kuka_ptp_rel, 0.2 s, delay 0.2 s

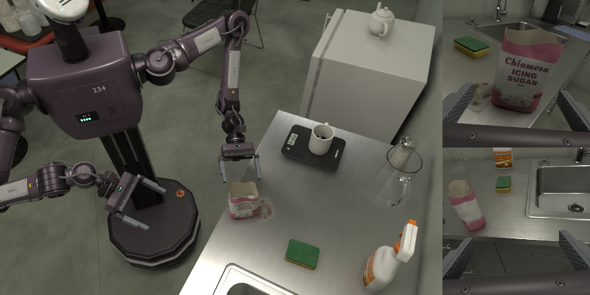R joints 42 32 -51 125 -47 -39 -103, 459 93 192, 51 72 -47, 82 -58 0, 110. L joints 61 112 -127 127 43 7 -109, 386 393 90, 95 -19 -26, -16 -98 12, 110. Torso joints 784. Camera 939 171 1009, -60 17 -78, 32 95 -4

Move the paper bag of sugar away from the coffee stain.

L: PTP_REL {A1 0.01, A2 -1.06, A3 -0.53, A4 -0.43, A5 1.04, A6 -0.16, A7 -1.20}
L: GRIP(109.1)
